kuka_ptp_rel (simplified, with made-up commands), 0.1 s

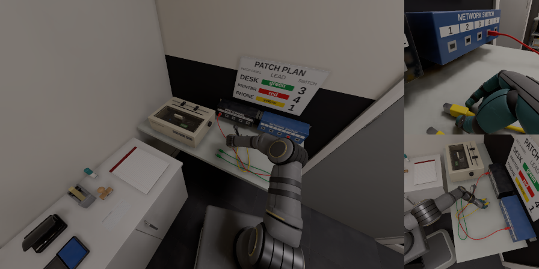R joints 13 64 37 88 68 -68 9, 635 7 15, 72 -1 -70, -2 -100 -1, 8, tips 13 25 104, 13 55 105, 5 37 62. Torso joints 523. Base. Camera 17 176 694, 65 14 -75, 21 -98 0

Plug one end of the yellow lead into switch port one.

GRIP(2.8)
SET_thumb({thumb_x 0.1, thumb_y 1.3, thumb_z 0.0})
SET_index({index_x 0.1, index_y -1.2, index_z 0.1})
